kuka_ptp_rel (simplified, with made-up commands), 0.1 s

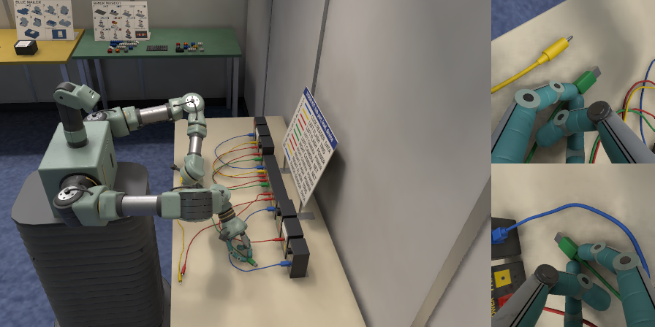R joints 103 18 -130 101 -147 102 112, 569 -223 18, 41 -54 -73, -44 59 -68, 22, tips 0 28 102, 13 7 147, -11 7 147. L joints 99 16 -124 117 -135 126 144, 389 221 13, 0 68 -73, 0 73 68, 12, tips 0 -28 102, 6 0 143, -7 0 143. Torso joints 297. Base. Camera 397 -1129 1127, 13 79 -60, 99 -13 4

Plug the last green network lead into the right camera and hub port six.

R: GRIP(30.8)
L: GRIP(9.7)
